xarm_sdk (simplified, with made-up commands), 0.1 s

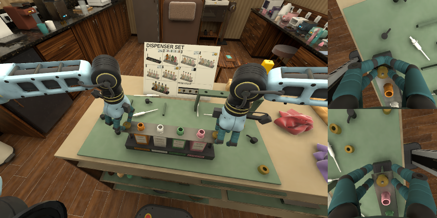R 384 -166 154, -2 -9 -100, -99 17 1, 38, tips 19 -27 131, 19 27 131, -19 28 131, -19 -28 131. L 394 207 151, 3 9 -100, 95 -30 0, 0, tips 19 8 126, 19 -2 124, -19 -17 130, -19 18 130. Base. Camera 133 11 545, 66 9 -75, 13 -99 0
right.set_servo_cartesian([384.5, -165.5, 153.5, 179.7, -5.2, -99.7])
right.set_gripper_position(288)
right.move_thumb(18.6, -27.3, 130.8)
right.move_index(18.6, 26.7, 130.7)
right.move_middle(-18.6, 28.2, 130.6)
right.move_ring(-18.6, -28.1, 130.7)
left.set_servo_cartesian([393.7, 207.1, 151.4, 180.0, -5.2, 72.6])
left.set_gripper_position(0)
left.move_thumb(18.5, 8.3, 126.2)
left.move_index(18.6, -1.7, 124.1)
left.move_middle(-18.6, -17.2, 130.1)
left.move_ring(-18.6, 18.4, 130.4)
base.move(0.0, 0.0, 0.0)

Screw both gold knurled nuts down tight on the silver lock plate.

right.set_servo_cartesian([384.1, -165.9, 153.6, 179.7, -5.1, -99.7])
right.set_gripper_position(291)
right.move_thumb(18.6, -27.5, 130.9)
right.move_index(18.6, 27.1, 130.7)
right.move_middle(-18.6, 27.9, 130.6)
left.set_servo_cartesian([396.4, 204.5, 151.8, 180.0, -5.1, 60.7])
left.move_thumb(18.5, -4.4, 119.3)
left.move_index(18.6, 16.0, 111.4)
left.move_middle(-18.6, 18.6, 107.8)
left.move_ring(-18.6, -19.1, 107.3)
